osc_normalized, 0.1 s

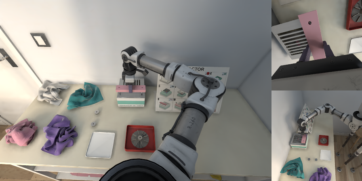R 776 53 163, 0 0 -100, -100 -2 0, 41. Base. Head 2 46. Camera 251 3 683, 70 3 -72, 4 -100 0

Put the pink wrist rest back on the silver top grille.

[0.000, 0.000, 0.000, 0.000, 0.000, 0.000, 0.45, 0.000, 0.000, 0.000, 0.000, 0.000]
